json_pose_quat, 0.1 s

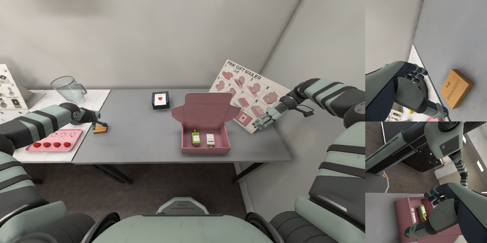R 465 -369 995, 2 31 -95, -59 77 24, 69, tips 12 -1 105, 18 80 105, 3 80 105, -11 81 102. L 569 514 878, -5 40 -91, -99 -13 0, 72, tips 13 3 105, 18 -82 105, 3 -82 106, -11 -82 102. Base. Head 0 52. Camera 130 0 1453, 61 0 -79, 0 -100 0
{"right": {"position": [0.465, -0.369, 0.995], "rotation": [0.059, -0.302, 0.940, 0.148], "gripper": 0.069, "thumb": [0.012, -0.001, 0.105], "index": [0.018, 0.080, 0.105], "middle": [0.003, 0.080, 0.105], "ring": [-0.011, 0.081, 0.102]}, "left": {"position": [0.569, 0.514, 0.878], "rotation": [0.136, -0.736, 0.645, 0.156], "gripper": 0.072, "thumb": [0.013, 0.003, 0.105], "index": [0.018, -0.082, 0.105], "middle": [0.003, -0.082, 0.106], "ring": [-0.011, -0.082, 0.102]}, "base": [0.000, 0.000, 0.000], "head": [0.000, 0.908]}

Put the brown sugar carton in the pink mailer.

{"right": {"rotation": [0.058, -0.302, 0.940, 0.148], "index": [0.018, 0.080, 0.106], "middle": [0.004, 0.081, 0.105], "ring": [-0.011, 0.080, 0.102]}, "left": {"position": [0.569, 0.517, 0.833], "rotation": [0.136, -0.736, 0.645, 0.154], "gripper": 0.070, "thumb": [0.013, 0.001, 0.105], "index": [0.017, -0.080, 0.105], "middle": [0.003, -0.081, 0.106], "ring": [-0.011, -0.080, 0.102]}}
